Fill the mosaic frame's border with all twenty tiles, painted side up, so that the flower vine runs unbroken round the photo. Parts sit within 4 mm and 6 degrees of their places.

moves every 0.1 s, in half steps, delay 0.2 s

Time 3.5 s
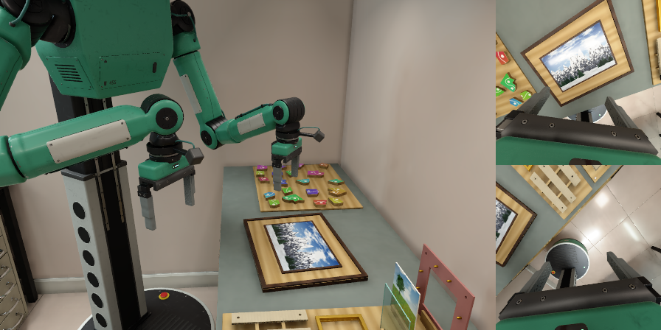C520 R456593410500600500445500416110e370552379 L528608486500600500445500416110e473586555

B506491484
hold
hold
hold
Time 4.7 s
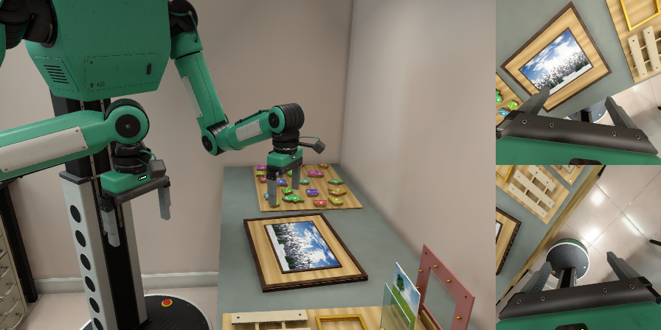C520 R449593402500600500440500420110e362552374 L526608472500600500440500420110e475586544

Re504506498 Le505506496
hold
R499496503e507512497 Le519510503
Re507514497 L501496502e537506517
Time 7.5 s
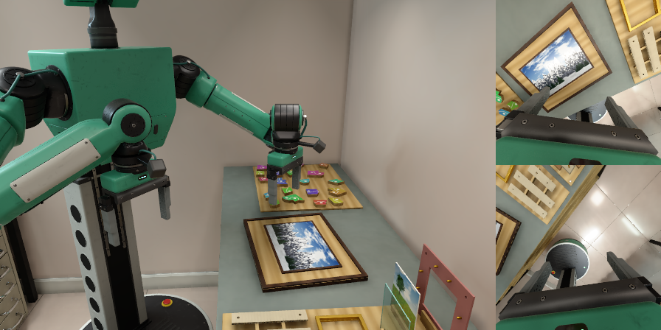C520 R449593402500600500440500420110e375575361 L526608472500600500440500420110e529589558

Re512504486 L501498502e522502495
R498498501e512504488 Le519504494
Re511502489 Le519504494
Re511504489 Le517504495
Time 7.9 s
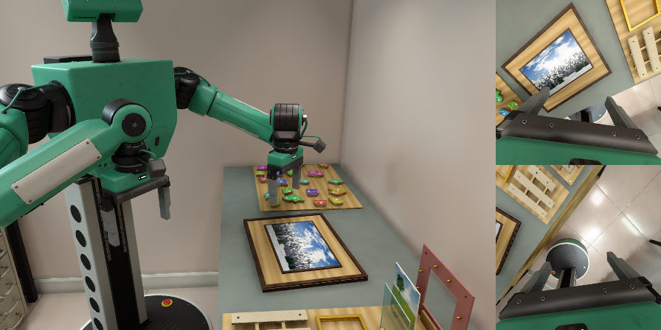C520 R449593402500600500440500420110e377575358 L526607472500600500440500420110e534589558

Re511504491 L498498501e517502495
Re510506494 Le515504494
Re508504494 Le513504495
Re508502494 Le511504495
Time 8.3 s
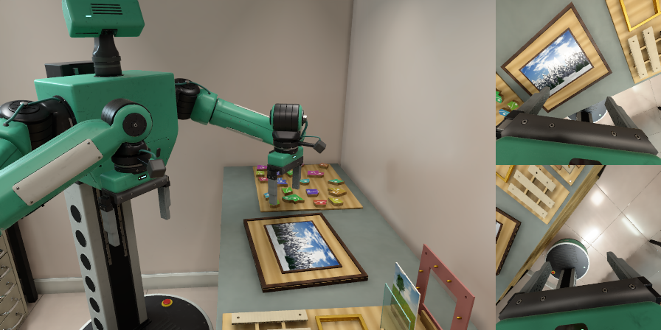C520 R449593402500600500440500420110e378576356 L526608472500600500440500420110e538590557

Re508504494 Le511504495
R496500502e509506496 Le511506495
Re507508497 Le508508494
Re507504497 Le508504494
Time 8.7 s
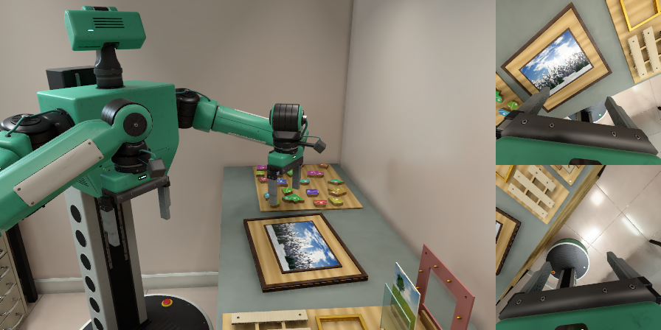C520 R449593402500600500440500420110e379577355 L526608472500600500440500420110e540591556

hold
R499500503e506502500 L499500503e504504498
Re506502500 Le504504498
hold
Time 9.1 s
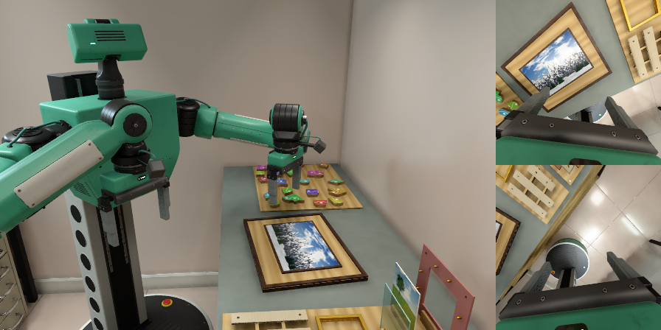C520 R449593402500600500440500420110e380577354 L526607472500600500440500420110e541591556

Re504502500 L498498501500498500500e503502497
L498500501
hold
hold
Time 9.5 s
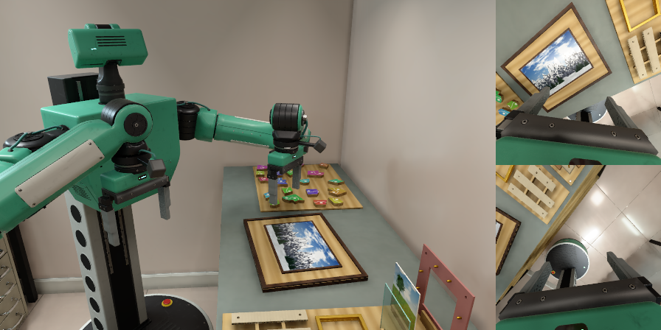C520 R449593402500600500440500420110e380578354 L526608472500600500441500419110e542592555

R498500501498500501500e503502501 Le501500497
hold
hold
hold
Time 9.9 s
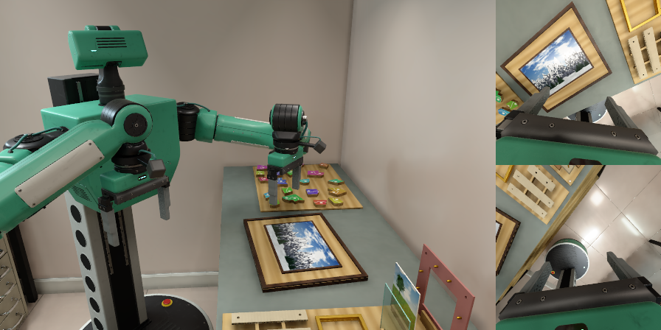C520 R449593402500600499440499420110e381577354 L526608472500600500441500420110e542592555

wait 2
R499500503 L503500503
L513502510
L525506518501498502500e500492522
L540512529503498501500e500488537
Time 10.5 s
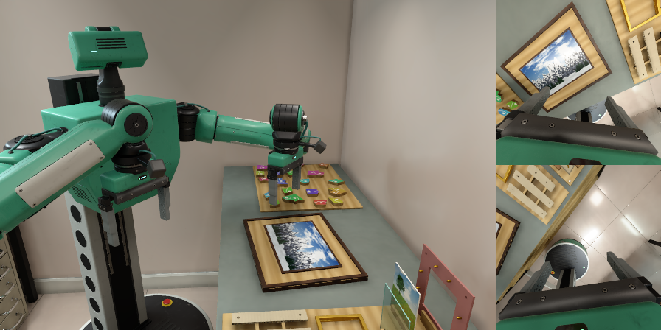C520 R449593402500600499440499420110e381577354 L526608472500600500441500420110e542592556

L556516540504496500500e499484550
L569520551503494503500e496484558
L580524566503494503500e493480570
L590526581503492503500e488474585
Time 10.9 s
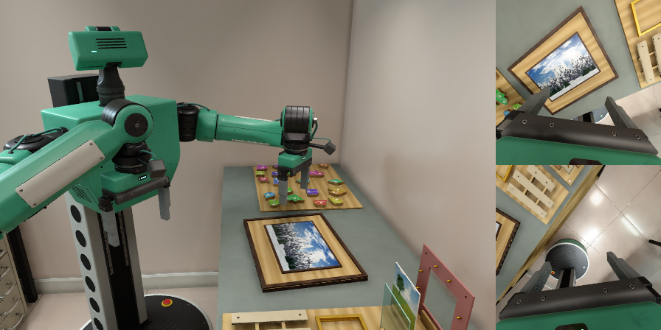C520 R449593402500600499440499420110e381577354 L536611479499600502442501418110e542589566

L597528598503490503500e483470589
L605528616503490501500e475470597
L605530636501488502500e467472603
L603530654501486502500e459474604
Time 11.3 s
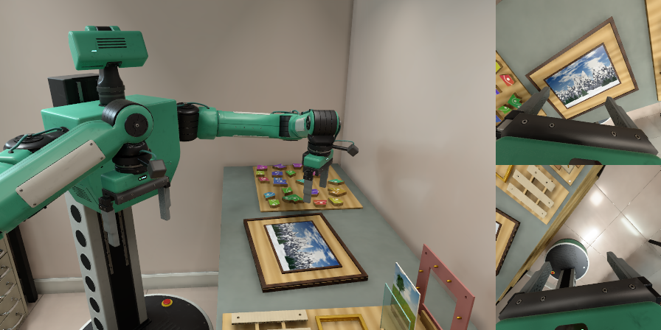C520 R449593402500600499440499420110e381577354 L555617496496600505447502415110e538583585

L596532672500486500500e452476603
L587530687499484498500e442476605
L573530699497484497500e436480601
L556528706497484497500e432482596
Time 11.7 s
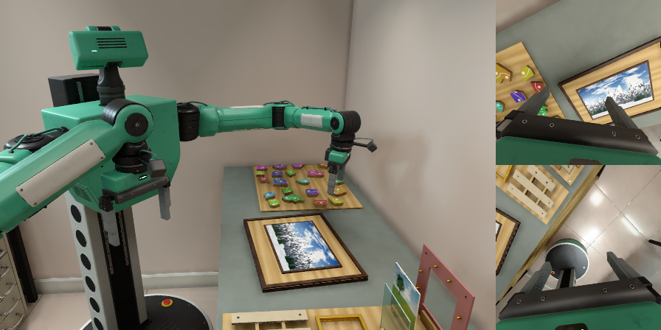C520 R449593402500600499440499420110e381578354 L577624529494600504456501410110e528577608

L539530711498484496500e426488587
L523530710498484496500e425492579
L505530704500486496500
L489528691500486496500
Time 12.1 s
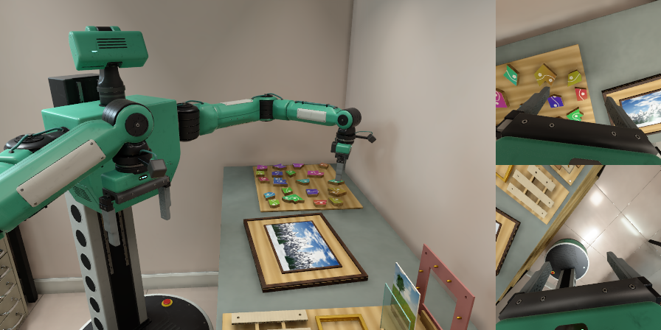C520 R449593402500600499440499420110e381577354 L589630572495600501466499406110e512575627

L478526676500488496500
L470526656500488496500
L467524633500490496500
L468518609501492497500
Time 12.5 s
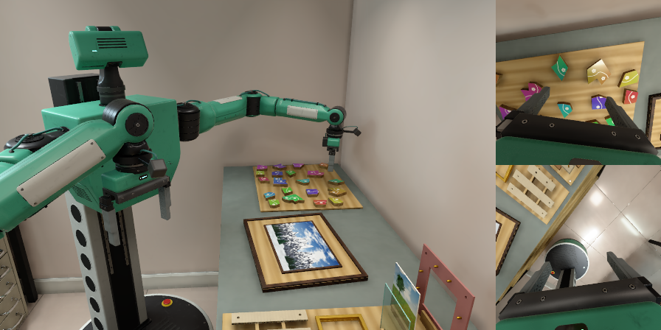C520 R449593402500600499440499420110e381577354 L587637611498600500475499403110e497572639

L472514583501494497500
L478510557
L486504530
L493498509
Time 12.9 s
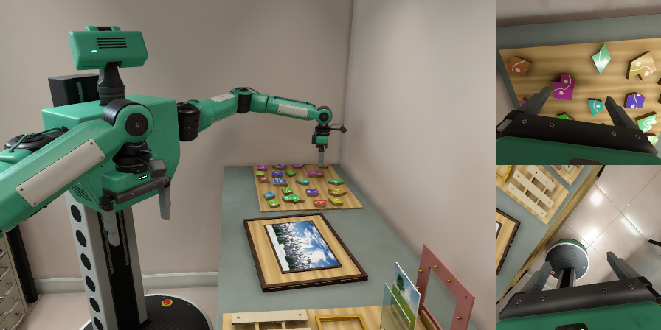C520 R449593402500600499440499420110e381578354 L581642632500600500481500402110e489570643

hold
hold
L497498499500498500500
hold
L497496499500500500460
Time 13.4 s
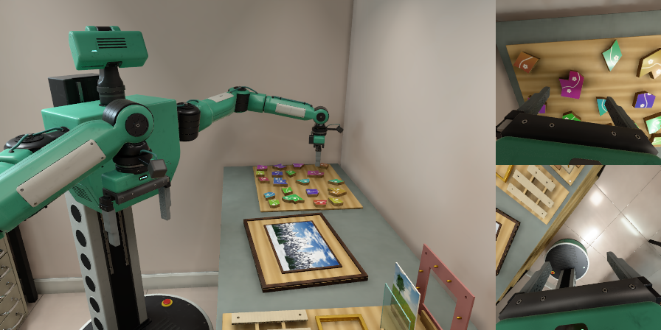C520 R449593402500600499440499420110e381578354 L580642635500600500481500402110e489570643

L497496499500500500460
L497496499500500500460
L497498499500500500465
hold
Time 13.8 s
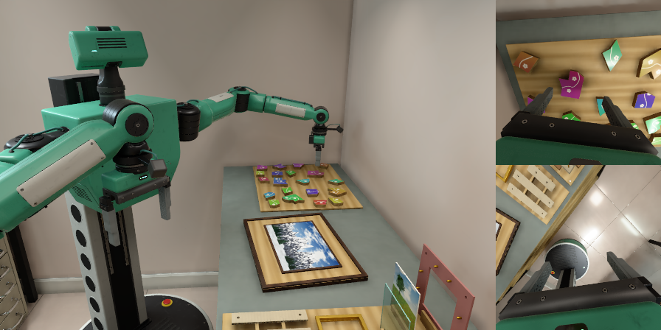C520 R449593402500600499440499420110e381578354 L580642635499600500482500402076e489570643

hold
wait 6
L496494500
hold
hold
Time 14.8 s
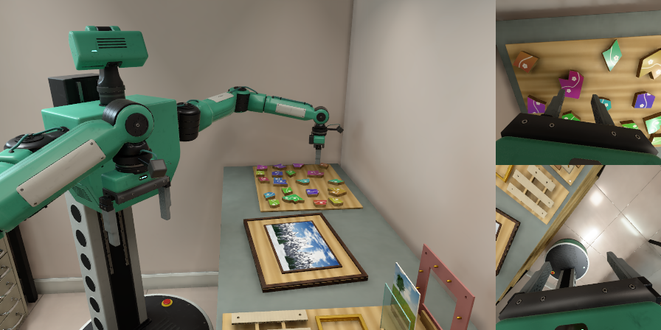C520 R449593402500600499440499420110e381578354 L580642634499600500481500402052e489570643

hold
L502506499
L504518500
L510530502499502498500
L512538504
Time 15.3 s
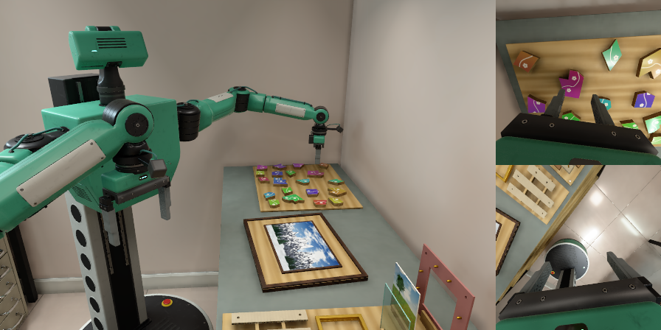C520 R449593402500600499440499420110e381578354 L580643634499600500481500402052e489570643

L515542505502502499500
L514544503502502499500
L512534502
L507524501500502500500
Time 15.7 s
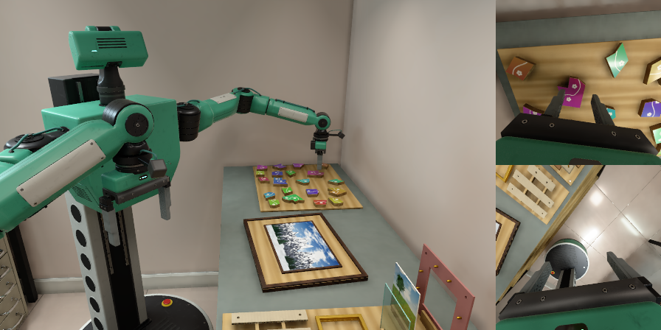C520 R449593402500600499440499420110e381578354 L584653635500600500480500402052e494571640

L503520501
L500520500
L498512501
hold
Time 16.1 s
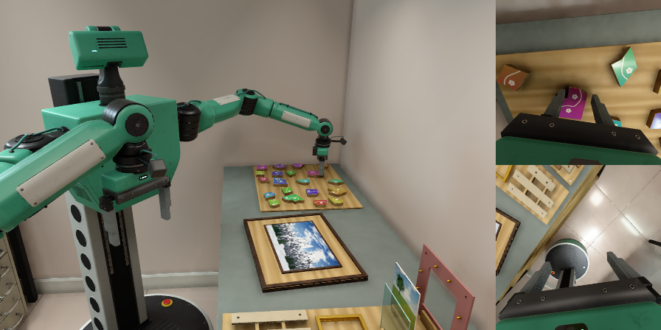C520 R449593402500600499440499420110e381578354 L585658635500600500479500402052e497572639

hold
L497496499499500498476
hold
L497496499500500500500
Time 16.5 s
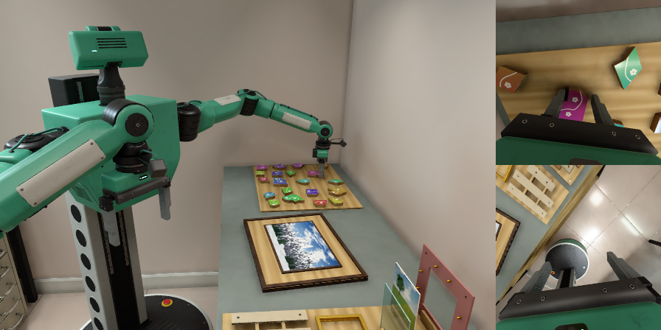C520 R449593402500600499440499420110e381578354 L585659636500600500479500402051e497572639

hold
hold
hold
L498482501
L497466497
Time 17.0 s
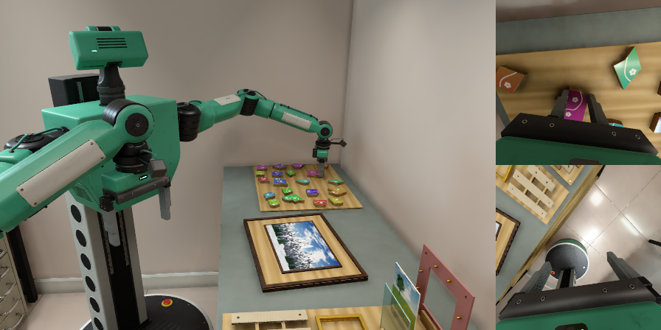C520 R449593402500600499440499420110e381578354 L585659635500600500479500402038e497572639

L495460487
L488462470500498500500
L481468443500496500500
L472474416500496500500
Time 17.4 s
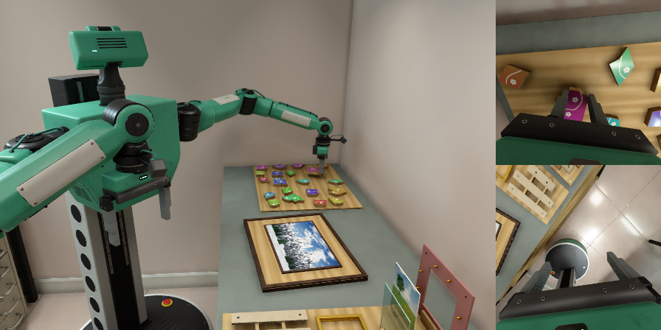C520 R449593402500600499440499420110e381578354 L585653634500600500479500402038e495571640

L463484392500494500500
L458488379500494500500e497504503
L458494373498494501500
L459496370498492501500
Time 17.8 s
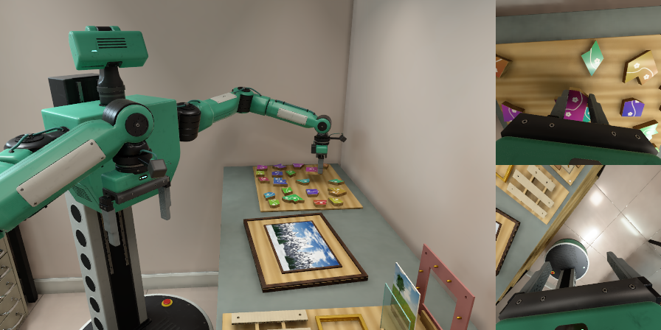C520 R449593402500600499440499420110e381577354 L579649616500600501483501401038e492570642

L459498370498492501500
L457498371500494500500
L457498371498494501500
L458498373498494501500
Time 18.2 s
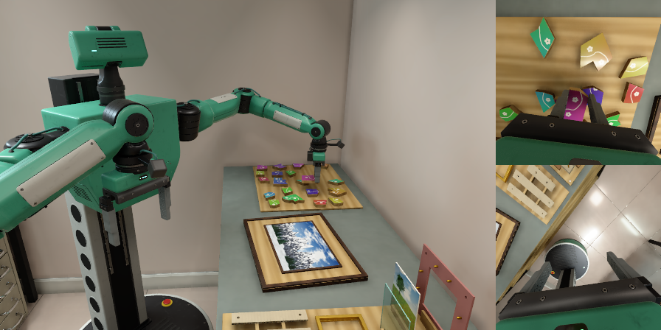C520 R449593402500600499440499420110e381577354 L570648589500600500488500401038e496571640

L458498373498492501500
L458498373500492500500
L458496373500494500500
L458496373500494500500
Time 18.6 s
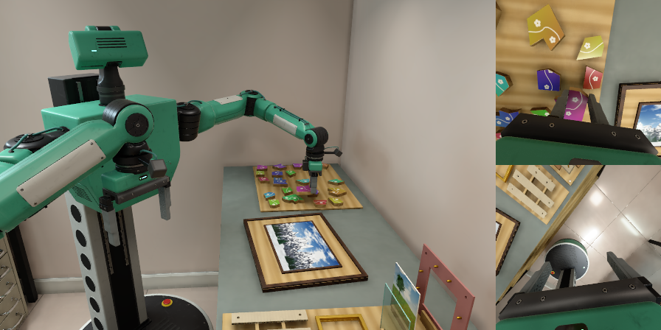C520 R449593402500600499440499420110e381577354 L562648562500600500493500400038e506574633

L457496371498494501500e571522431
L458498373500492500500e572520422
L459498372500492500500e572518413
L458498373500494500500
